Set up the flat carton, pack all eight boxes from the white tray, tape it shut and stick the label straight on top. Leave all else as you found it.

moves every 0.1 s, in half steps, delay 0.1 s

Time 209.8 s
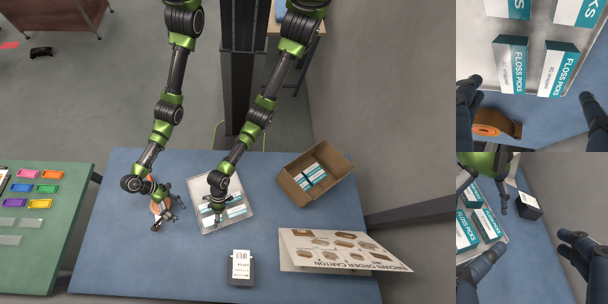C564 R439734288568536436474430433068t500456646i512542647m488542647e430689392 L472762294466593487535500406126t500574645i512427647m488427646e532695389

L502530502
L502532502
L502532502
L502530504
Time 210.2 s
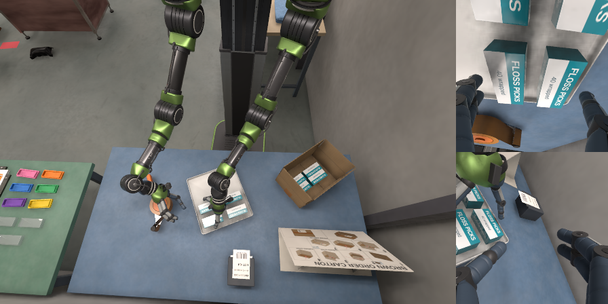C564 R439734288568536436474430433068t500456646i512542647m488542647e430689392 L472768294466593487535500406126t500574646i512427647m488427646e531694388

L502524504
L502518504
L504512502
hold
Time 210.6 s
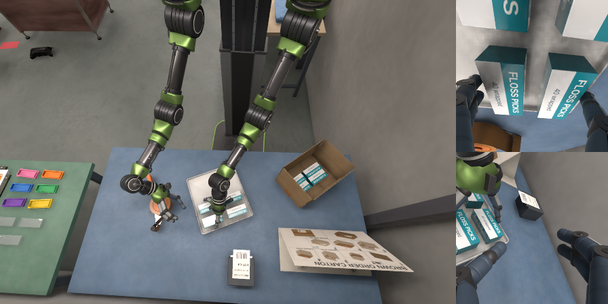C564 R439734288568536436474430433068t500456646i512542647m488542647e430689392 L472772294466593487535500406126t500574646i512427647m488427646e530692387

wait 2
Lt500496500i500504500m500505500
Lt500488500i500512500m500512500
Lm500512500
Lt500489500i500510500m500511500
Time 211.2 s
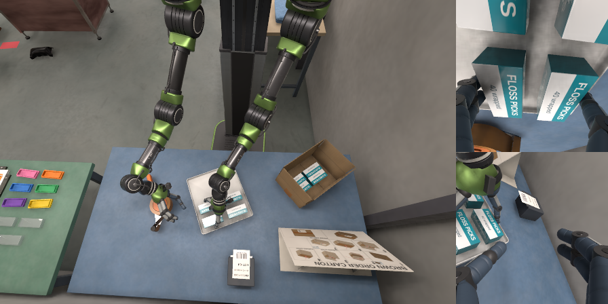C564 R439734288568536436474430433068t500456646i512542647m488542647e430689392 L472772294466593487535500406114t500566646i512435647m488435647e530692387

Lt500489500i500510500m500511500
Lt500489500i500511500m500512500
Lt500490500i500510500m500505500
Lt500496500i500504500m500505500
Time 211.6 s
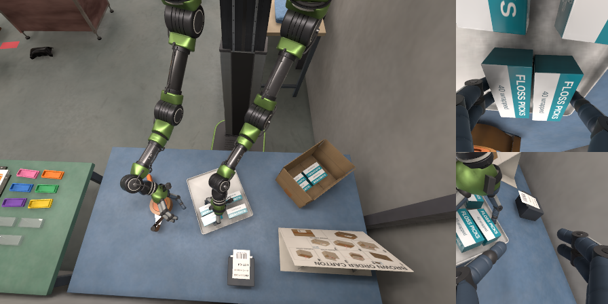C564 R439734288568536436474430433068t500456646i512542647m488542647e430689392 L472772294466593487535500406089t500554646i512447647m488448647e530692387

Lt500498500i500501500m500502500
Lt500490500i500507500m500509500
Lt500480499i500515500m500516500
Lt500474498i500520499m500520499
Lt500477499i500518500m500519500
Li500519499m500520499
Lt500481499i500517500m500518499
Lt500483500i500515500m500516500
Lt500484500i500514500m500515500
Lt500485500i500513500m500514500
Lt500486500i500512500m500513500
hold
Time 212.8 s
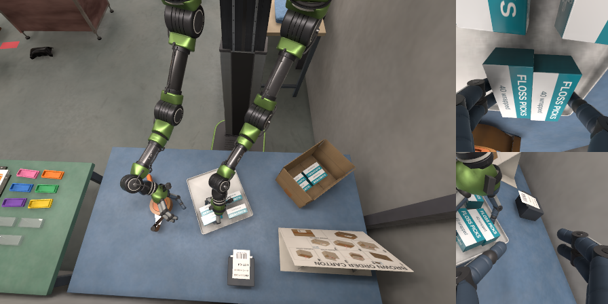C564 R439734288568536436474430433068t500456646i512542647m488542647e430689392 L472772294466593487535500406086t500552645i512448647m488449647e530692387

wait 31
L502492502
L502484502
L502468502
L506454504
L516436505502500500500
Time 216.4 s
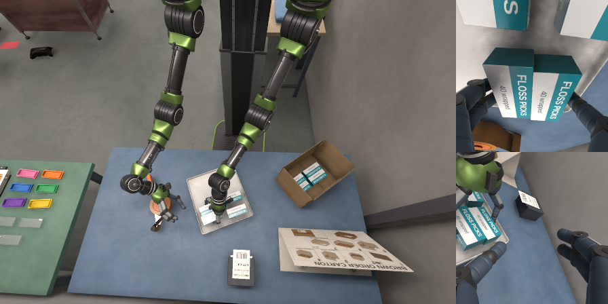C564 R439734288568536436474430433068t500456646i512542647m488542647e430689392 L472768294466593487535500406086t500552645i512448647m488449647e531694388

L530424505
L556420508502498500500
L580420513504496500500
L605426518504494500500
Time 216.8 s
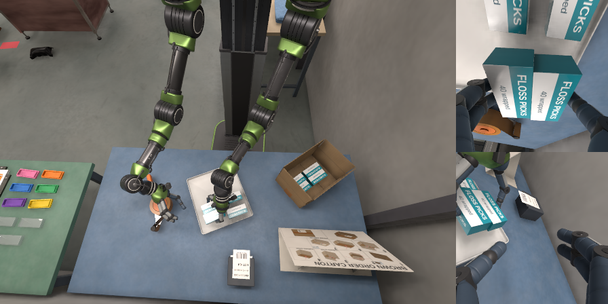C564 R439734288568536436474430433068t500456646i512542647m488542647e430689392 L480755295467593488536501407086t500552645i512448647m488449647e537700393

L623430521504492500500
L635436526504492500500
L639436530504494500500
L639436532504494500500
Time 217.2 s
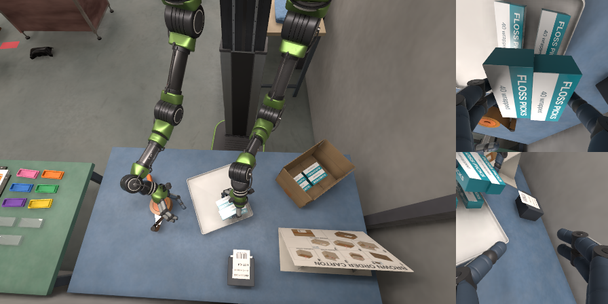C564 R439734288568536436474430433068t500456646i512542647m488542647e430688392 L502743299467594488541503409086t500552645i512448647m488449647e548707400

L637434534502494500500
L637434534500492500500
L635434536500492500500
L637436538500492500500
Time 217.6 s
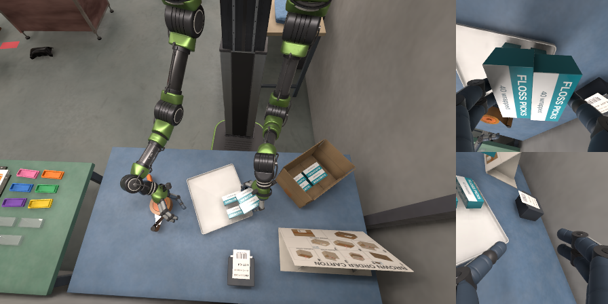C564 R439734288568536436474430433068t500456646i512542647m488542647e430688392 L525732305467593487544503410086t500552645i512448647m488449647e557711406

L634436540500494500500
L636440542498494500500
L636442544498492500500
L638450548498492500500
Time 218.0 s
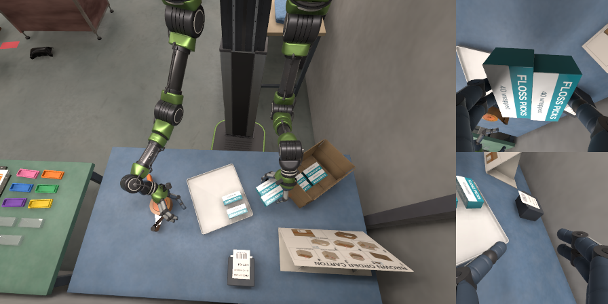C564 R439734288568536436474430433068t500456646i512542647m488542647e430688392 L549721312467593485548502412086t500552645i512448647m488449647e564713410

L640458550498490500500
L640472554498490498500
L638482556498490498500
L626494553500492498500
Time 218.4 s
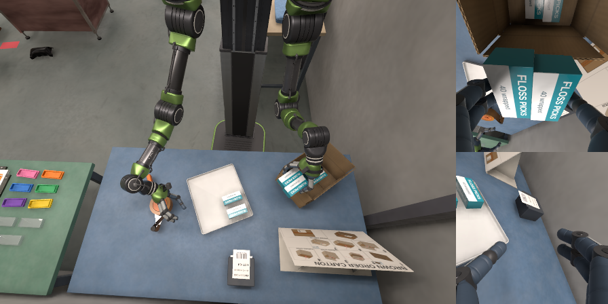C564 R439734288568536436474430433068t500456646i512542647m488542647e430688392 L573716321468593481553501415086t500552645i512448647m488449647e570715415

L610500549500494498500
L585504538500494498500
L557504528
L531502515
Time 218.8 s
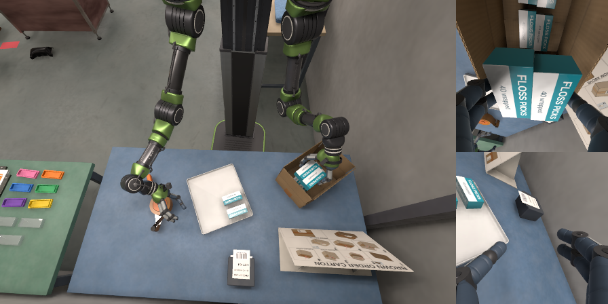C564 R439734288568536436474430433068t500456646i512542647m488542647e430688392 L589716328469593480556501417086t500552645i512448647m488449647e573716419

hold
hold
L500498502
hold
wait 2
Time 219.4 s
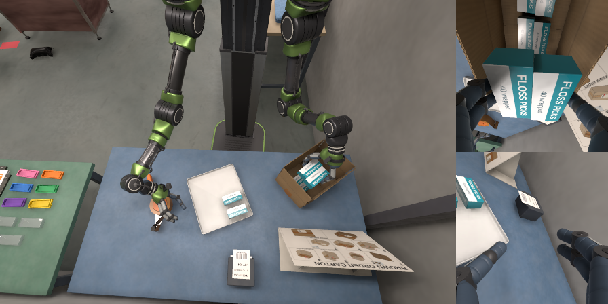C564 R439734288568536436474430433068t500456646i512542647m488542647e430688392 L590716328470593480556500417086t500552645i512448647m488449647e574716420

L498498504
hold
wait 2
L500508502
L500520502
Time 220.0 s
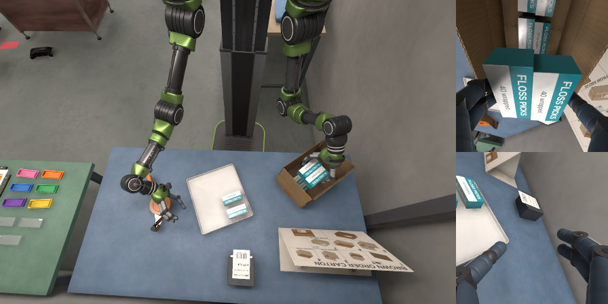C564 R439734288568536436474430433068t500456646i512542647m488542647e430688392 L590717329470593480556500417086t500552645i512448647m488449647e574716420

L500544504
L500566504
L500594506t500485500
L502610504
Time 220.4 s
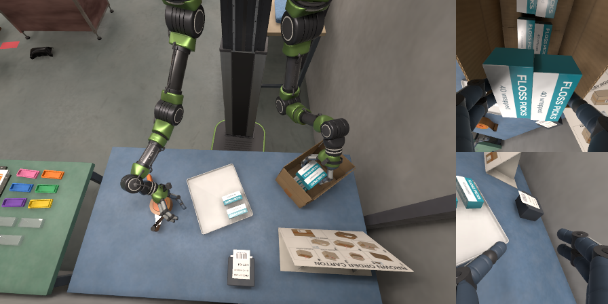C564 R439734288568536436474430433068t500456646i512542647m488542647e430688392 L590725329470593480556501417086t500552645i512448647m488449647e572717426

L502620504
L500618502
L500608502
L500592502m500512500
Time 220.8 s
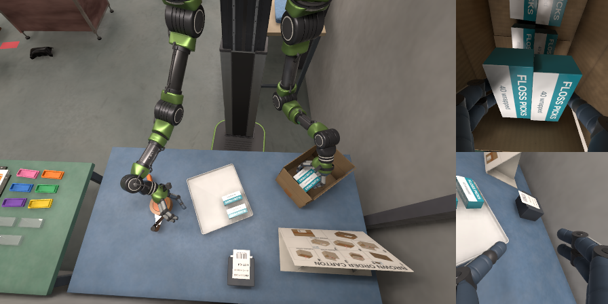C564 R439734288568536436474430433068t500456646i512542647m488542647e430688392 L590746329470593480556501417086t500552645i512448647m488449646e569718433

L500572502
L500554502
L500538502
L500528504
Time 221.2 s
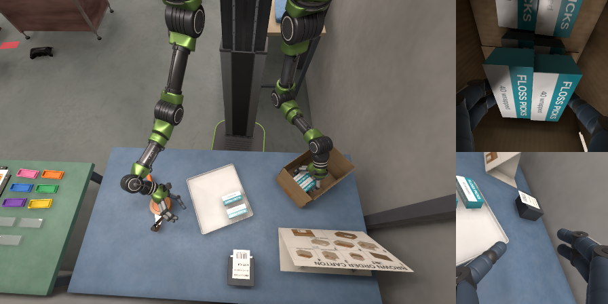C564 R439734288568536436474430433068t500456646i512542647m488542647e430688392 L590758329470593480556501417086t500552645i512448647m488449646e568718435

L500520504
L500512502
hold
hold
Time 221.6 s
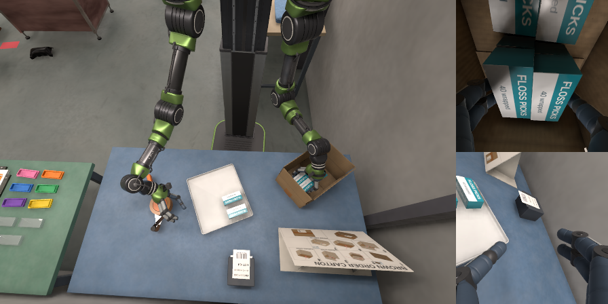C564 R439734288568536436474430433068t500456646i512542647m488542647e430688392 L590762329470593480556500417086t500552645i512448647m488449646e568718436

L502500502
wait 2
L500498502t500489500i500509500m500509500
Lt500496500i500503500m500503500
Lt500501500i500499500m500499500
Lt500502500i500498500m500498500
Lt500503500i500497500m500497500
Lt500504500i500496500m500496500
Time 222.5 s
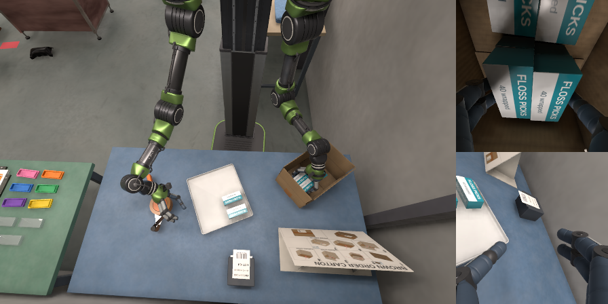C564 R439734288568536436474430433068t500456646i512542647m488542647e430688391 L590762329470593480556500417092t500555645i512445646m488446646e568718436

Lt500507500i500494500m500494500
Lt500505500i500496500
Li500498500
Lm500499500
hold
L500492502
L500484502
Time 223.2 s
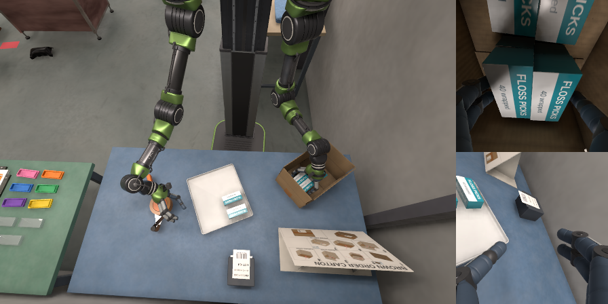C564 R439734288568536436474430433068t500456646i512542647m488542647e430688391 L590762329470593480556500417102t500560645i512441647m488441646e568718436

L500466502
L500446502
L502418502
L500392502
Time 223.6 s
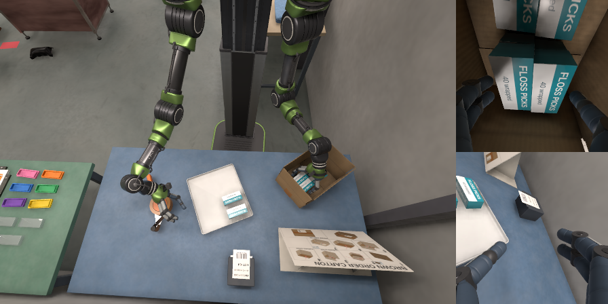C564 R439734288568536436474430433068t500456646i512542647m488542647e430688391 L590756329470593480556500417102t500560645i512441647m488441646e568718435

L496372500
L488362496502502500500
L466372489
L443390480504504500500
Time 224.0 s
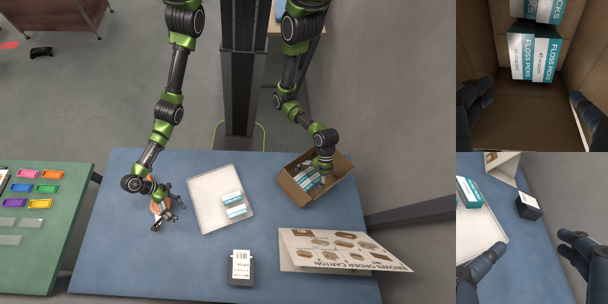C564 R439734288568536436474430433068t500456646i512542647m488542647e430688391 L589734328470593480556500417102t500560645i512441647m488441646e570717427

L409424468506506500500
L386454459506508500500
L366490454508510498500
L360516454506510496500
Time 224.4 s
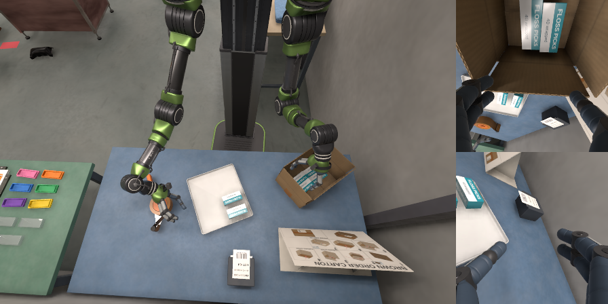C564 R439734288568536436474430433068t500456646i512542647m488542647e430688392 L573722322470594484553503415102t500560645i512441647m488441646e569715417

L358540456506512494500
L358554458504512492500
L359564462504512490500
L361568464502510488500
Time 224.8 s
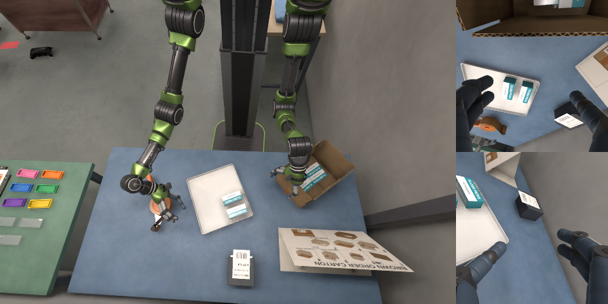C564 R439734288568536436474430433068t500456646i512542647m488542647e430688392 L548729314473596490547504412102t500560645i512441647m488441646e562714412

L361570468502510488500
L361570468502512488500
L359570472502512488500
L361568472500512488500
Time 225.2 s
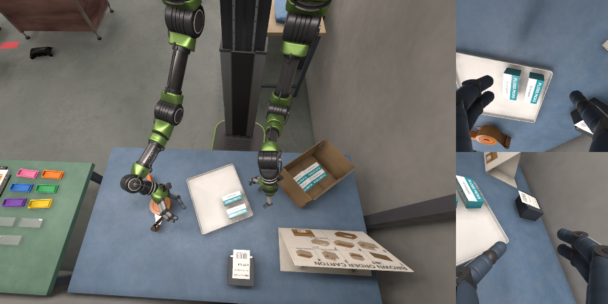C564 R439734288568536436474430433068t500456646i512542647m488542647e430688392 L524741308480598494541503409102t500560645i512441647m488441646e553710405

L371562477500510488500
L389552481498508490500
L416538489498506492500
L444526494498506496500
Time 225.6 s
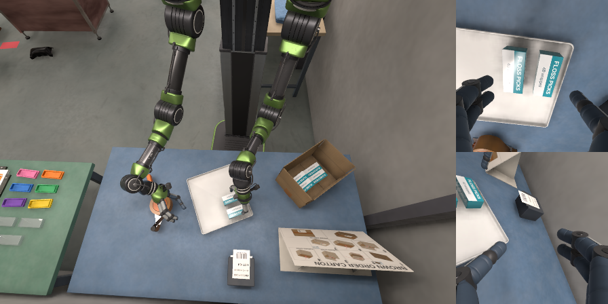C564 R439734288568536436474430433068t500456646i512542647m488542647e430689392 L502752304487599496536501407102t500560645i512441647m488441646e542705398

L472514497
hold
hold
L502498502
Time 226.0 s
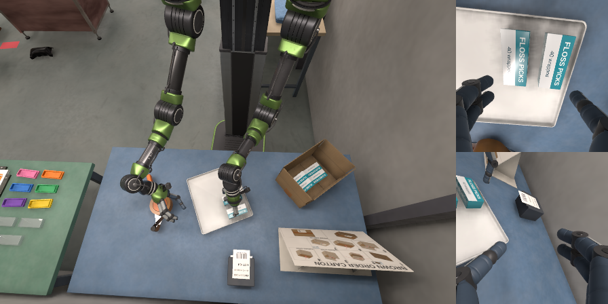C564 R439734288568536436474430433068t500456646i512542647m488542647e430689392 L497755303488599496534500406102t500560645i512441647m488441646e540703397

hold
Lt500503500i500496500m500496500
L502500502t500512500i500489500m500489500
L502504502t500512501i500488500m500488500
L502510502i500491500m500490500
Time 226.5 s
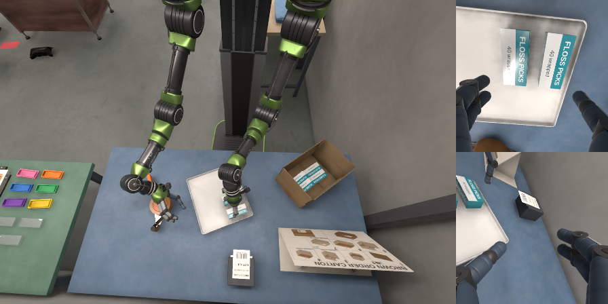C564 R439734288568536436474430433068t500456646i512542647m488542647e430688392 L497755303488599496534500406122t500570645i512431647m488431647e540703397

L502514502t500504500i500496500
L502518500i500498500
L502522502
L502524502
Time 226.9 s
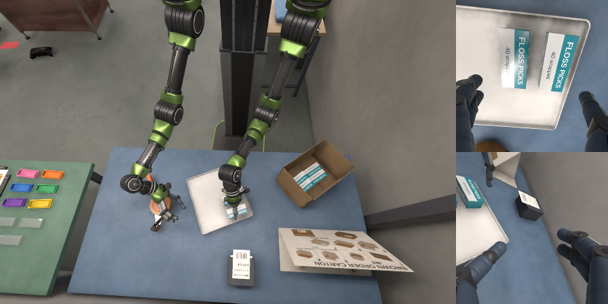C564 R439734288568536436474430433068t500456646i512542647m488542647e430688392 L497758303488599496534500406126t500574646i512426646m488426647e540703397

L502524502
L502524502
L502524500
L502526502
